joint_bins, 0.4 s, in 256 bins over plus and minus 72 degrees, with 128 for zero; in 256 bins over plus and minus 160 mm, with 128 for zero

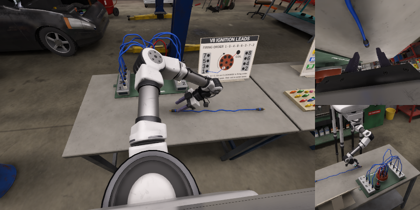R joints -2 105 118 97 -98 -105 7, 655 -177 52, 6 70 -72, -100 9 1, 50. Torso joints 685. Base. Head -6 52. Camera 245 -8 610, 61 -6 -79, -11 -99 0

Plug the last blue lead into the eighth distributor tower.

127 125 133 129 132 132 127 68 127 128 128 128 128 128
